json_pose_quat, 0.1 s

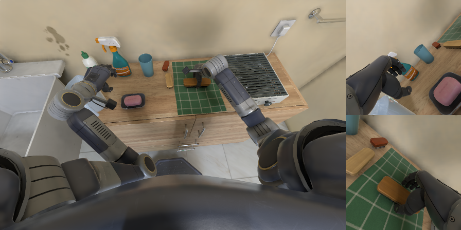R 561 -178 834, 0 0 -100, 100 0 0, 60, tips 15 9 124, 21 85 126, 4 84 125, -13 84 122, -27 87 109. L 490 221 953, 48 1 -88, -84 30 -45, 43, tips 15 -18 124, 21 -76 125, 4 -76 125, -12 -77 122, -27 -79 109. Base. Head -5 64. Camera 95 -6 1395, 43 -4 -90, -9 -100 0
{"right": {"position": [0.561, -0.178, 0.834], "rotation": [0.001, -0.706, -0.708, 0.000], "gripper": 0.060, "thumb": [0.015, 0.009, 0.124], "index": [0.021, 0.085, 0.126], "middle": [0.004, 0.084, 0.125], "ring": [-0.013, 0.084, 0.122], "little": [-0.027, 0.087, 0.109]}, "left": {"position": [0.490, 0.221, 0.953], "rotation": [0.201, -0.573, 0.781, -0.143], "gripper": 0.043, "thumb": [0.015, -0.018, 0.124], "index": [0.021, -0.076, 0.125], "middle": [0.004, -0.076, 0.125], "ring": [-0.012, -0.077, 0.122], "little": [-0.027, -0.079, 0.109]}, "base": [0.000, 0.000, 0.000], "head": [-0.089, 1.118]}

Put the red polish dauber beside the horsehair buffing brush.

{"right": {"position": [0.568, -0.170, 0.872], "rotation": [-0.011, -0.685, -0.729, -0.002], "gripper": 0.054, "thumb": [0.015, 0.013, 0.124], "index": [0.021, 0.083, 0.126], "middle": [0.004, 0.082, 0.125], "ring": [-0.013, 0.080, 0.122], "little": [-0.027, 0.083, 0.109]}, "left": {"gripper": 0.044, "thumb": [0.015, -0.017, 0.124], "index": [0.021, -0.077, 0.125]}}
